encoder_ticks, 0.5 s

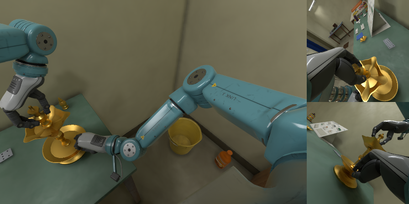R joints 76 16 -123 97 -44 -50 124, 465 93 61, 45 50 -74, 50 55 67, 0, tips 16 37 123, 21 50 124, 3 51 125. L joints 112 5 -119 61 112 -111 173, 515 149 225, 0 0 -100, 56 -83 0, 27, tips 15 -20 124, 21 -62 126, 4 -61 126. Torso joints 300. Base. Head -28 49. Camera 140 -36 573, 58 -31 -75, -46 -89 0
2914,2230,654,3157,1542,1483,3455,0,16,37,123,21,50,124,3,51,125,3324,2101,695,2742,3326,784,4013,27,15,-20,124,21,-62,126,4,-61,126,300,0,0,2048,1733,2603

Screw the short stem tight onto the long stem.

2913,2229,653,3155,1544,1485,3457,0,20,62,112,19,34,116,5,42,120,3378,2148,687,2958,3175,880,3810,8,16,-43,119,20,-46,120,5,-53,122,301,0,0,2048,1733,2603
